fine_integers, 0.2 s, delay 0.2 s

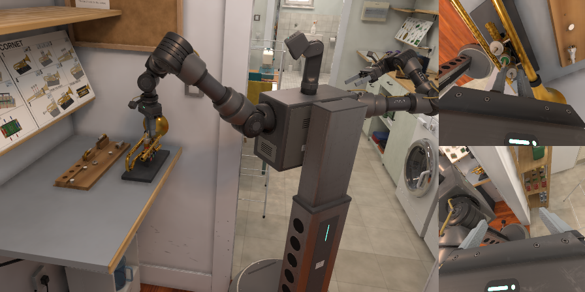R 197 -427 302, 32 81 -49, 87 -46 -18, 110. L 343 545 150, 0 0 -100, 98 19 0, 23. Base. Camera -888 944 699, 78 -46 -43, -49 -87 5
19674,-42685,30171,-19983,-10631,-10086,11000,34327,54474,14974,-20027,-24202,-50,2283,0,0,0

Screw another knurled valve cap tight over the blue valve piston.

19626,-42812,30141,-19973,-10625,-10094,11000,34154,54215,14969,-22579,-21829,-44,3783,-3,0,2
